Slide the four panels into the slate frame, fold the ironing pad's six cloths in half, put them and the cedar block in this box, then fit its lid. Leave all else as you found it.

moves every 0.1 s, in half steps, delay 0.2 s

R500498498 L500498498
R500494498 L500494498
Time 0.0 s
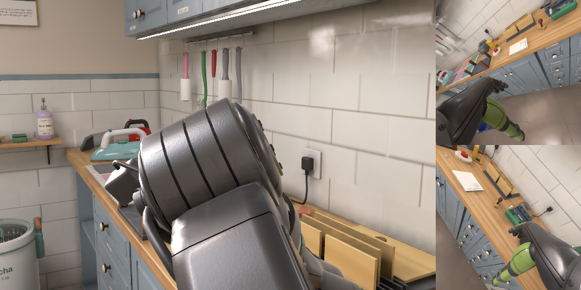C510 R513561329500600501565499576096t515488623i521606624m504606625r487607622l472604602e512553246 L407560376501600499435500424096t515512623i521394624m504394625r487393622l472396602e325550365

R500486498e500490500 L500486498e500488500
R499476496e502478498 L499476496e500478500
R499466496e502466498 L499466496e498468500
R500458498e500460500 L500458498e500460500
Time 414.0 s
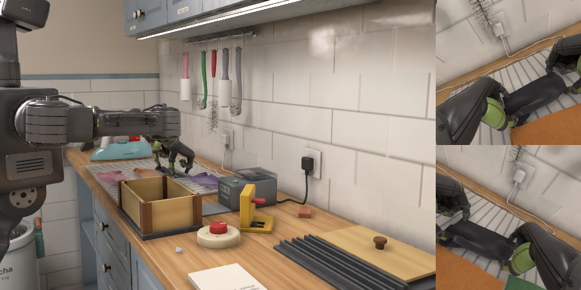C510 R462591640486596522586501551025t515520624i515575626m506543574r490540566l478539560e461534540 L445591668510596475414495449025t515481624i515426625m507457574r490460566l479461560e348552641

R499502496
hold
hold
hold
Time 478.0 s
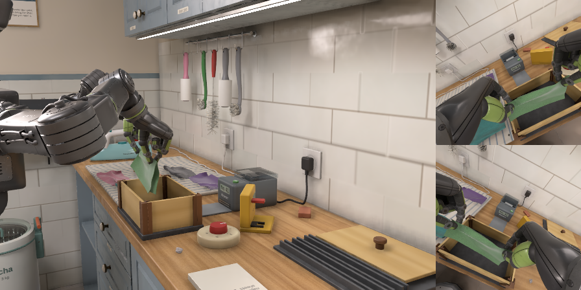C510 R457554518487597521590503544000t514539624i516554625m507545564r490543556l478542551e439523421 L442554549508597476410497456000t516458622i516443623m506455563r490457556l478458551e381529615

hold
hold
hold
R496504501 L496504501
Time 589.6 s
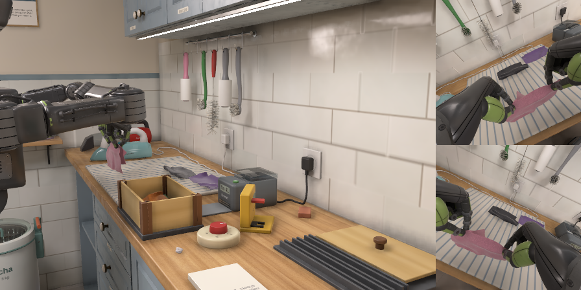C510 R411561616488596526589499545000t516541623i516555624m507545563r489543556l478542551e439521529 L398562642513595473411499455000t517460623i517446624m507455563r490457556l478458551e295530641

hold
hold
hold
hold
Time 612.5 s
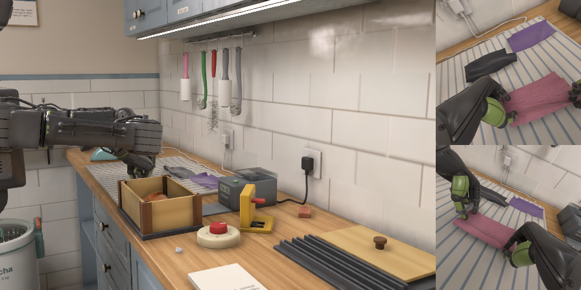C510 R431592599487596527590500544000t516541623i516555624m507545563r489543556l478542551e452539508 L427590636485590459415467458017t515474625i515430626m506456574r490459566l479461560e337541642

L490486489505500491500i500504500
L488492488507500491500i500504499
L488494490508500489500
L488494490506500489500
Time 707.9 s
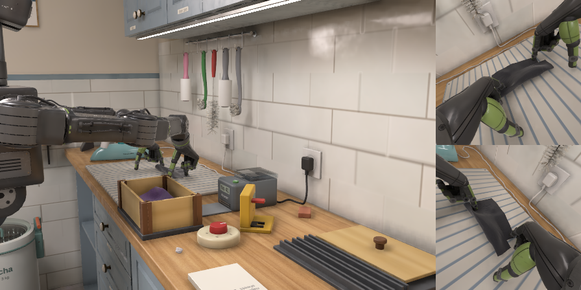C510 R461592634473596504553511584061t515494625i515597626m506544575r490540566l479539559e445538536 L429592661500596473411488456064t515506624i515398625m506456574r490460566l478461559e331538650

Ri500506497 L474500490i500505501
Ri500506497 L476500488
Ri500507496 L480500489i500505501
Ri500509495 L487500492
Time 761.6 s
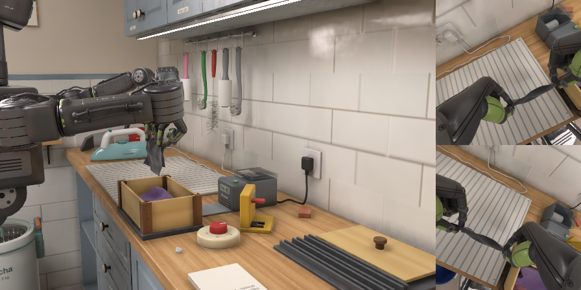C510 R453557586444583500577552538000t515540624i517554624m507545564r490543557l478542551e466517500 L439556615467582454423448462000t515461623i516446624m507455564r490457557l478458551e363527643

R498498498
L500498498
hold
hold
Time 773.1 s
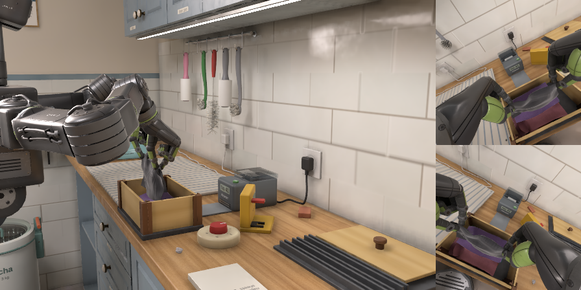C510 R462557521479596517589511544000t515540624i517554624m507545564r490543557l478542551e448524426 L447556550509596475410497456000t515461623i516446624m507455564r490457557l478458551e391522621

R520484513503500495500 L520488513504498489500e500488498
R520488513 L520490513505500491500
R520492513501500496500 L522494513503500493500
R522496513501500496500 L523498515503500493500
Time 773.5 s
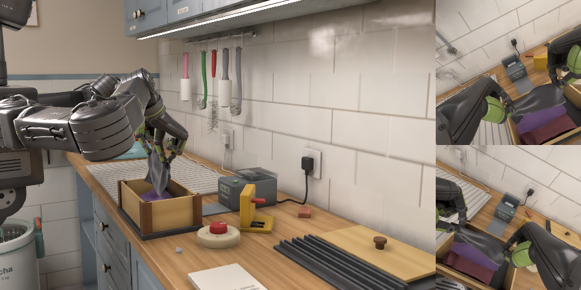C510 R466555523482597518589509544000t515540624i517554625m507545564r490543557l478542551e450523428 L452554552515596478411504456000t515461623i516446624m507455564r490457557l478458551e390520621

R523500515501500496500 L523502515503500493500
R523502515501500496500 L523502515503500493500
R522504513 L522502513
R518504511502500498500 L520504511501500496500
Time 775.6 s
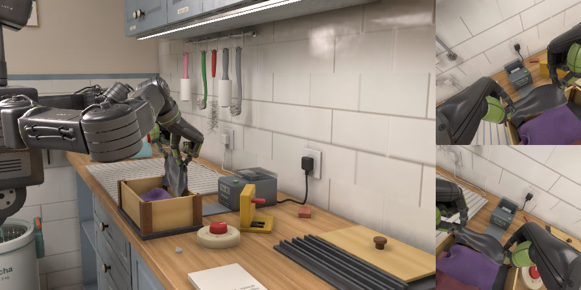C510 R475559528486597520589504545000t515540624i517554625m507545564r490543557l478542551e453525431 L462559557522596481411511456000t515461623i516446624m507455564r490457557l478458551e390525622

R489510496 L488510498498500502500
R489510496 L485510496e500500500
R489510496 L483506495498500502500
R488508498500500502500 L480502491499500504500
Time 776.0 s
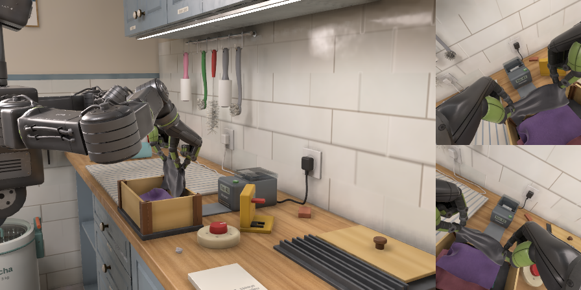C510 R473561527485597520590505544000t515540624i517554625m507545564r490543557l478542551e452525430 L460562556521596480411510456000t515461623i516446624m507455564r490457557l478458551e390526622

R488508498 L478502491499500504500
R487508496498500502500 L478502491499500504500
R487510496 L481504493499500504500
R487512496498500502500 L483508493497500505500
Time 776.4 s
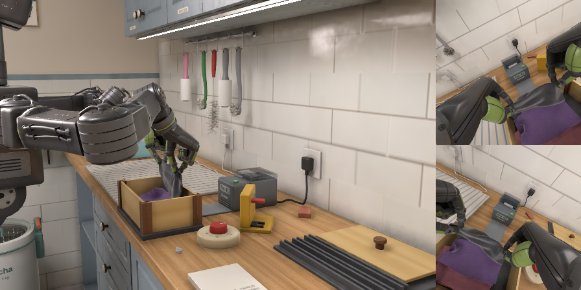C510 R471564526483597520590506544000t515540624i517554625m507545564r490543557l478542551e451526429 L456563554518596479411507456000t515461623i516446624m507455564r490457557l478458551e390526622

R487514494498500502500 L485510494497500505500
R487514494499500504500 L485512494497500505500
R485514494499500504500 L485512494499500504500
R485514496498500502500 L485512494499500504500
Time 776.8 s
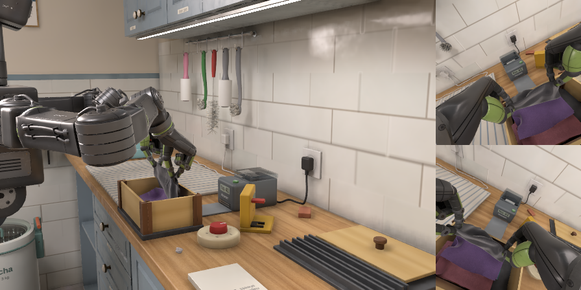C510 R469567524481596519589509544000t515540624i517554625m507545564r490543557l478542551e450526428 L453565552514596477410503456000t515461623i516446624m507455564r490457557l478458551e390527622

R485512496498500502500 L487510494497500505500
R485512494497500505500 L487510496497500505500
R485512496 L489508498499500504500
R487510496498500502500 L492508499499500504500
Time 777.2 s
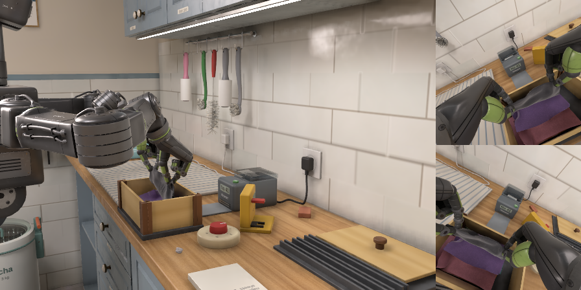C510 R466570523478596517589512544000t515540624i517554625m507545564r490543557l478542551e450527427 L450568551511596476410499455000t515461623i516446624m507455564r490457557l478458551e390529622

R489504498 L492506499
R492502499 L494502499
hold
hold
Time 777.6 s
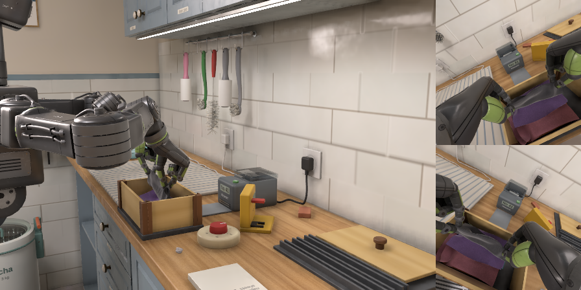C510 R465572523477596516589513544000t515540624i517554625m507545564r490543557l478542551e449527427 L449570551509596475411497455000t515461623i516446624m507455564r490457557l478458551e390530622

hold
hold
L496498501
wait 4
R496498501 L496500501
R494500499498500502500 L496502499498500502500
R491504497 L493502497
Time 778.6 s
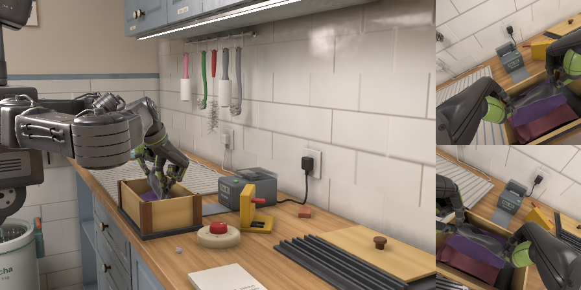C510 R464572523477596516589513544000t515540624i517554625m507545564r490543557l478542551e449527427 L449570551509596475411497455000t515461623i516446624m507455564r490457557l478458551e390530622

R491506497 L491504497498500502500
R491506497498500502500 L489506498498500502500
R489506498 L489506498498500502500
R489506498498498502500 L491504497498500502500
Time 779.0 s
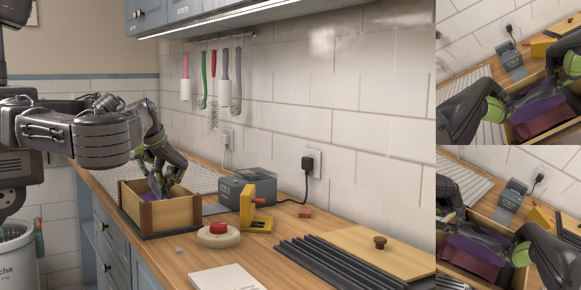C510 R463574522476596515589516543000t515540624i517554625m507545564r490543557l478542551e449528427 L448571550507596474411494456000t515461623i516446624m507455564r490457557l478458551e390531622

R491506497498498502500 L491504497498500502500
R491506497498500502500 L489506498498500502500
R489506498498500502500 L489506498498500502500e500498500
R489506498 L491506497498500502500
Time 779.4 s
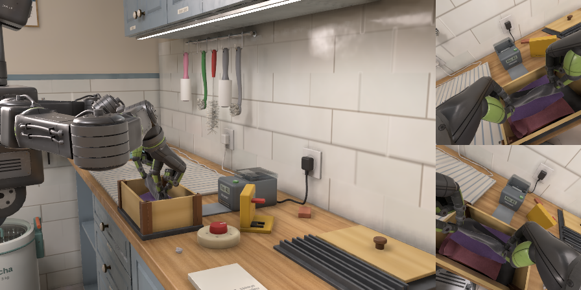C510 R462576521474595514588518544000t515540624i517554625m507545564r490543557l478542551e449528427 L446573549505596473411492456000t515461623i516446624m507455564r490457557l478458551e390532622

R490506500498500502500 L491504497
R489506498496500503500 L491504495498500502500
R489506498 L491504497
R489506498498500502500 L491504497498500502500
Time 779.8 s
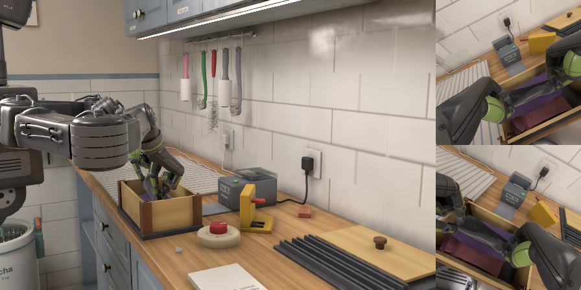C510 R460578521472595513588520544000t515540624i517554625m507545564r490543557l478542551e449528427 L445575548503596472411490456000t515461623i516446624m507455564r490457557l478458551e390533622

R491506497498500502500 L489504498
R491506497496500503500 L491504497498500502500
R492506499 L492504499
R492506499498500502500 L492504499498500502500
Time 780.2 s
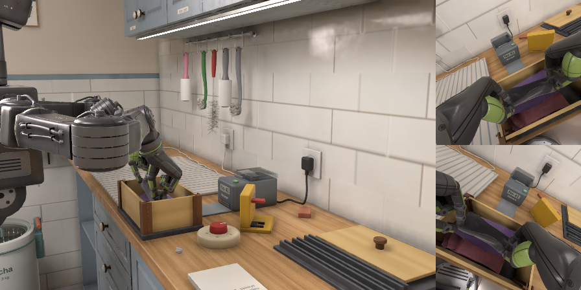C510 R459579520471595511587522543000t515540623i517554625m507545564r490543557l478542551e449528427 L443576548502596471411489456000t515461623i516446624m507455564r490457557l478458551e390534622

R489506498496500503500 L491504497
R489506498496500503500 L491502497500500502500
R491506497498498502500 L491502497
R491506497498498502500 L491502497
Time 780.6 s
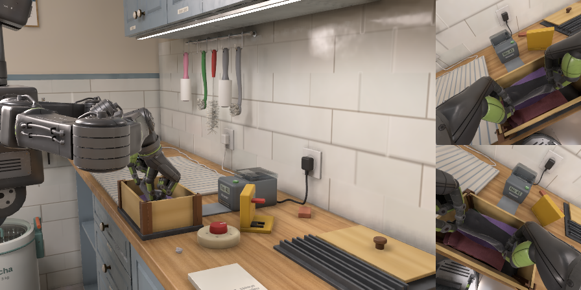C510 R457581519468594509587525543000t515540623i517554625m507545564r490543557l478542551e449529427 L442577547500595470411487456000t515461623i516446624m507455564r490457557l478458551e390534622

R491506497498500502500 L491504497498500502500
R489506498496500503500 L492504499
R489506498 L494502499
R492506499498500502500 L494502499
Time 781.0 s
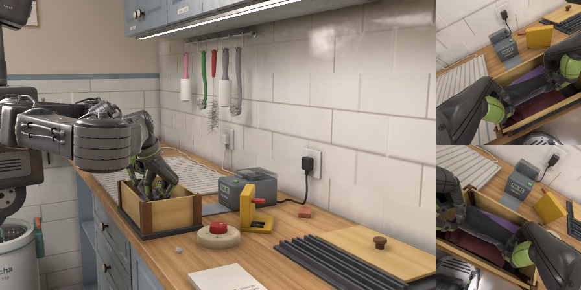C510 R456583519467594508586527543000t515540623i517554625m507545564r490543557l478542551e449529427 L441578546499595470412485456000t515461623i516446624m507455564r490457557l478458551e390535622

R494504499498500502500 L494502499
R494502499 L494500499
hold
hold
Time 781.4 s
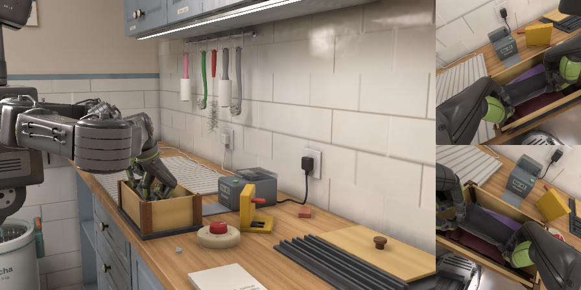C510 R454584518465594506585529543000t515540623i517554625m507545564r490543557l478542551e450530428 L440579546499595470411485456000t515461623i516446624m507455564r490457557l478458551e390536622

R498498500
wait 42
R496496501498500502500
R496494501 L496498501498500502500
R496490501498500502500 L496496499499502504500
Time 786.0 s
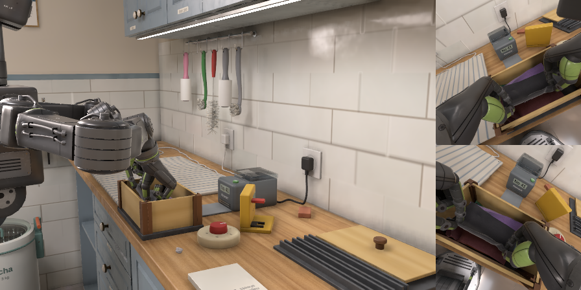C510 R454584518464593505585530543000t515540623i517555625m507545564r490543557l478542551e450530428 L440579546499595470412485456000t515461623i516446624m507455564r490457557l478458551e390536622

R494488499499500504500 L496496499499502504500
R494488499497500507500 L496494499497500505500
R494488499497500507500 L494494499497500505500
R494488499497500507500 L494494499497500505500
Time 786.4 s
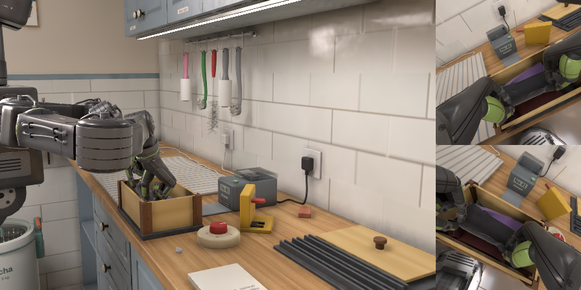C510 R454583518461592504584533542000t515540623i517554625m507545564r490543557l478542551e450529428 L440578546496595468412481457000t515461623i516446624m507455564r490457557l478458551e390536622

R492488499497500507500 L494494499497500507500
R491490497497502507500 L494496499497500507500
R491490497497502507500 L493496497497500507500
R493492497497500507500 L493496497497500507500
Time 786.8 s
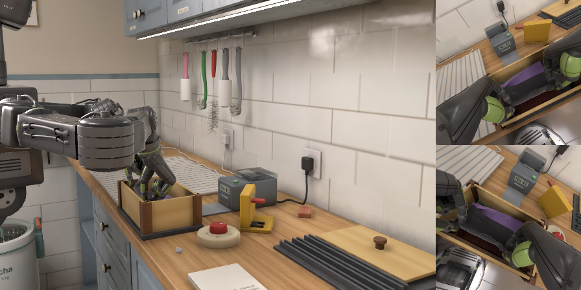C510 R452581517457590503583539541000t515540623i517555625m507545564r490543557l478542551e451529429 L439578545491594466413476457000t515461623i516446624m507455564r490457557l478458551e390535622

R494492499497500505500 L493496497497500505500
R494494499499500504500
L496498501498500502500
R496496501 L496498501
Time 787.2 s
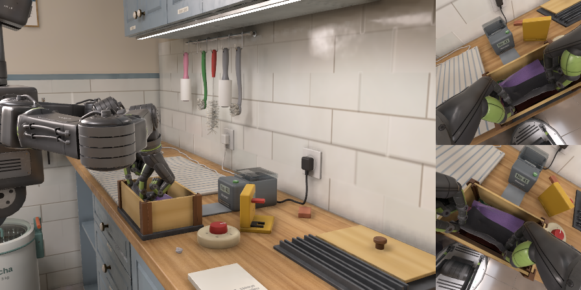C510 R451579517453588501581543540000t515540623i517555625m507545564r490543557l478542551e451528429 L438577544488593464414472458000t515461623i516446624m507455564r490457557l478458551e390536621

hold
hold
hold
hold
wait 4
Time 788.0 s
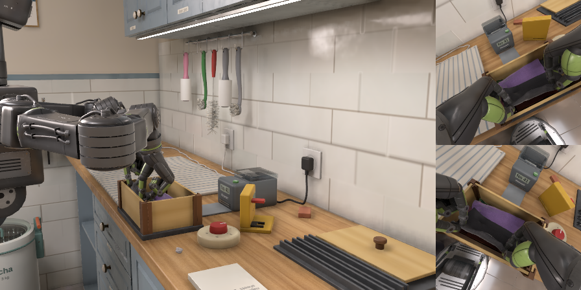C510 R451579517453588501581543540000t515540623i517555625m507545564r490543557l478542551e451528429 L438577544487592464414471458000t515461623i516446624m507455564r490457557l478458551e390536621

hold
hold
hold
hold
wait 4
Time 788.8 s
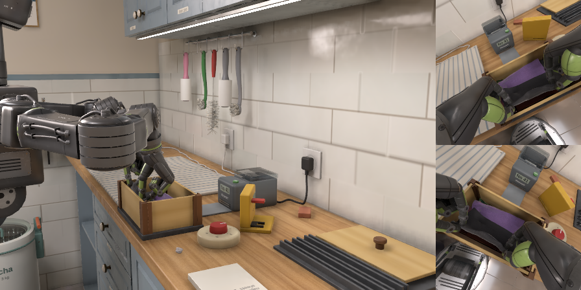C510 R451579517453588501581543540000t515540623i517555625m507545564r490543557l478542551e451528429 L438577544487592464414471458000t515461623i516446624m507455564r490457557l478458551e390536621

hold
hold
hold
hold
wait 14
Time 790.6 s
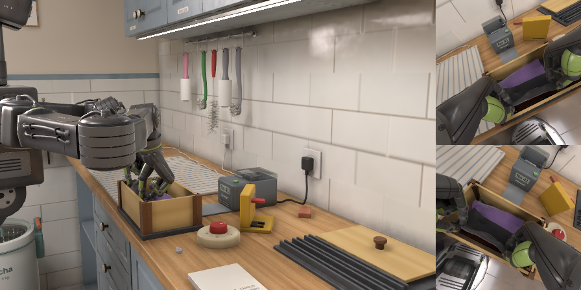C510 R451579517453588501581543540000t515540623i517555625m507545564r490543557l478542551e451528429 L438577544487592464414471458000t515461623i516446624m507455564r490457557l478458551e390536621

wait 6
R498498500
R498500500500500498500 L498498500502500498500
R500502502501500496500 L500500502501500496500
R500502502501500496500 L500500502503500495500
R502504502503500493500 L503500504503500493500
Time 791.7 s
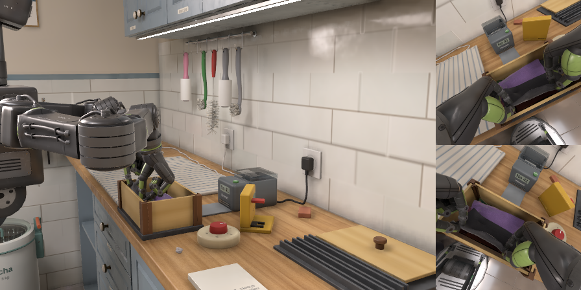C510 R451580517454589501581542540000t515540623i517555625m507545564r490543557l478542551e451528429 L438577544488593464414472458000t515461623i516446624m507455564r490457557l478458551e390536621

R505506503503500491500 L503500504503500493500
R505506503503500491500 L503500504503498493500
R503504504505500493500 L503500504505498491500
R503504504505500493500 L503500504505500491500
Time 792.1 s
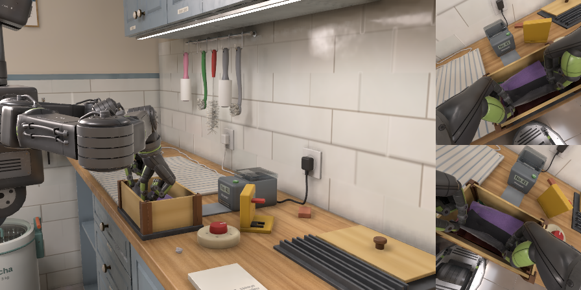C510 R453581517458591503583537541000t515540623i517555625m507545564r490543557l478542551e450529428 L439578545492594466413477457000t515461623i516446624m507455564r490457557l478458551e390536621

R505504503503500491500 L503500504503500493500
R505502503503500491500 L505500505503500493500
R505502503503500491500 L507500505503500491500
R507502503505500491500 L507500505505500491500
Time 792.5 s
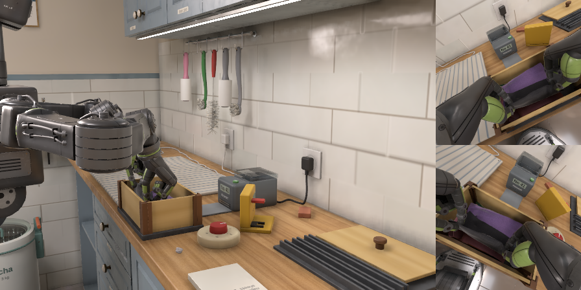C510 R455582518463593506585531542000t515540623i517555625m507545564r490543557l478542551e450529428 L441578546497595469412483456000t515461623i516446624m507455564r490457557l478458551e390536621

R507500505505500493500 L505500505505500491500
R505500503503500493500 L503500504503500493500e500492502
R503500504503500493500e500494498 L503500504503500493500
R502500502503500495500 L503498504
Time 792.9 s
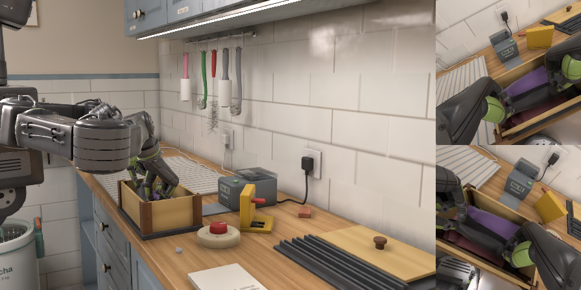C510 R457583519468594508587525543000t515540623i517555625m507545564r490543557l478542551e449530427 L443579547503596472411490456000t515461623i516446624m507455564r490457557l478458551e390535621

R502498502501500496500 L500498502501500496500
L500498502
hold
hold
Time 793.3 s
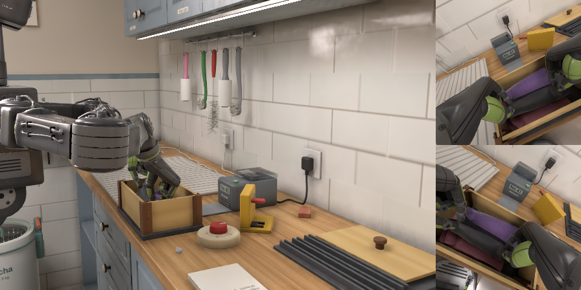C510 R458584519471595510587522543000t515540623i517555625m507545564r490543557l478542551e449529427 L444579548506596473411494455000t515461623i516446624m507455564r490457557l478458551e390535622

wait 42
R496494501 L496494501
R494488499502500500500 L494490499
R494480499 L492484499500500502500
R491474497502502498500 L491480497
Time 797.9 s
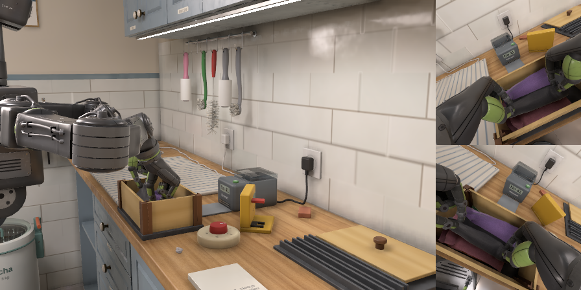C510 R457583519471595510587522544000t515540623i517555625m507545564r490543557l478542551e448529426 L444578548506596473411494455000t515461623i516446624m507455564r490457557l478458551e390534622

R491470497504502497500 L491476497498500502500
R491466497504500499500 L489472498
R493462497504500499500 L492470501
R496462499 L496470503
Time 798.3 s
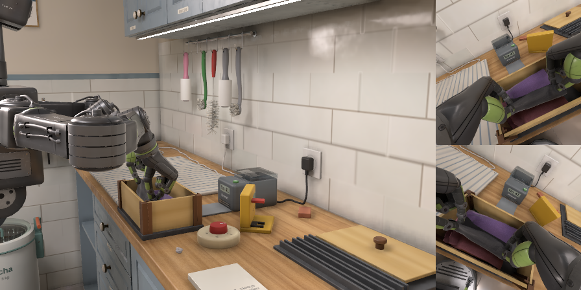C510 R456578518472595512588520543000t515540623i517555625m507545564r490543557l478542551e447527425 L443574547505596473411492455000t515461623i516446624m507455564r490457557l478458551e391532621

R500464502502500498500 L500468502
R503464504501500496500 L502468502
R503462504501500496500 L503466504
R503462504504500497500 L503466504502500498500
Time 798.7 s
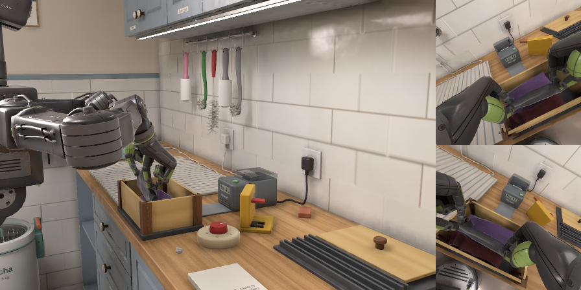C510 R457570518474595514588518544000t515540623i517555625m507545564r490543557l478542551e446526424 L442568547505596473411492455000t515461623i516446624m507455564r490457557l478458551e391529621

R503464504 L503468504
R502464502502500498500 L502468502502500498500
R505464503501500496500 L505468503501502496500e498478502
R509466507501500496500 L507472505501502496500
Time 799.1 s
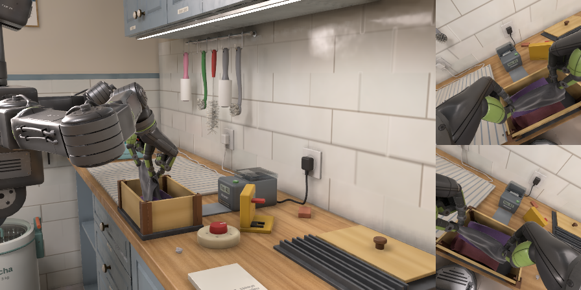C510 R458562519476596516589515544000t515540623i517555625m507545564r490543557l478542551e447525424 L444561548506596473411493455000t515461623i516446624m507455564r490457557l478458551e391525621

R516472512503500495500 L514476510503500493500
R520478513503500493500 L520480513505498491500
R522480513503500493500 L523482515504500489500
R524482512503500493500 L522484513504500489500
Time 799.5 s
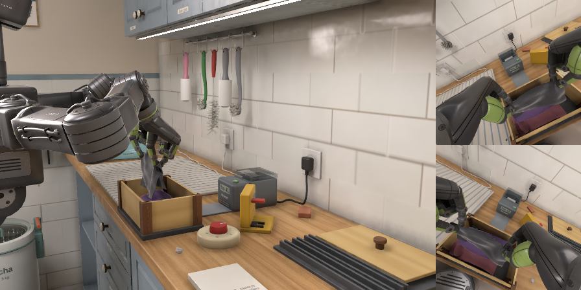C510 R461556521479596518589511544000t515540623i517555625m507545564r490543557l478542551e449524426 L447556549509596475410497456000t515461623i516446624m507455564r490457557l478458551e391521621

R525488514503500493500 L525490514504500489500
R525494516 L527496514505500491500
R527500516501500496500 L527500518503500493500
R527502516503500495500 L527502516501500494500
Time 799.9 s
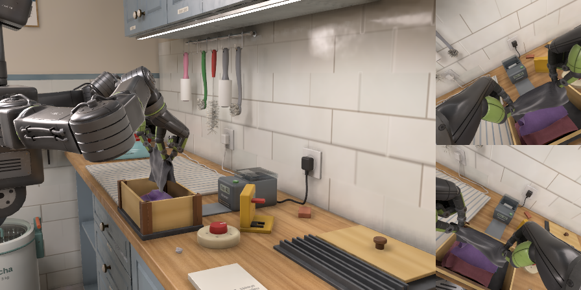C510 R467553523483597519590507544000t515540623i517555625m507545564r490543557l478542551e451523429 L453553552517596479410506456000t515461623i516446624m507455564r490457557l478458551e390521621

R525504514 L525504514501500494500
R520506511502500498500 L520506513503500495500
R511512508 L514514510
R503516504 L505518505
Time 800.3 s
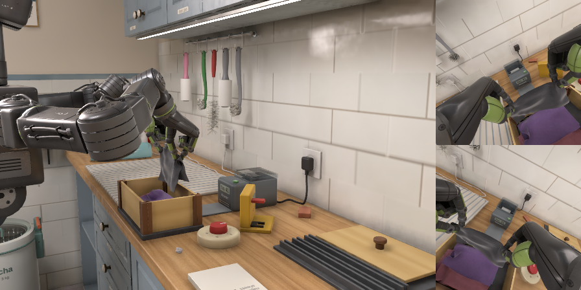C510 R474554527485597521590504544000t515540623i517555625m507545564r490543557l478542551e452524431 L460554556521596480411510456000t515461623i516446624m507455564r490457557l478458551e390522622

R498514502500500498500 L500516500500500498500e500504500
R498508500e498498500 L498510500
Re498494498
hold
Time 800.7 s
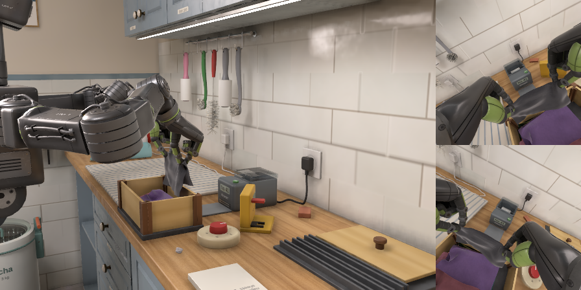C510 R475558528486597521590503544000t515540623i517555625m507545564r490543557l478542551e453525431 L462559557521596481411511456000t515461623i516446624m507455564r490457557l478458551e390523622

hold
hold
hold
hold
hold
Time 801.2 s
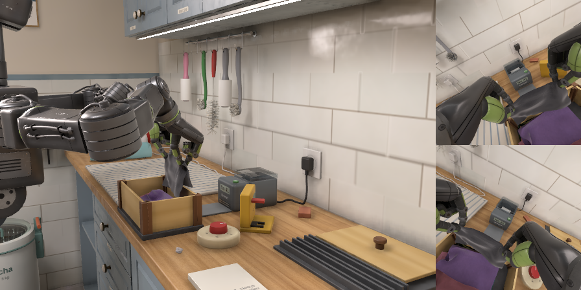C510 R475558527486597521590503544000t515540623i517555625m507545564r490543557l478542551e452524431 L462559557521596481411511456000t515461623i516446624m507455564r490457557l478458551e390524622

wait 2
R496500501 L496502501
R494504499 L494504501
R493506497500500502500 L494506499
R491506497 L494508499
R492508499 L494508499498500502500
R492508499498500500500 L492506499
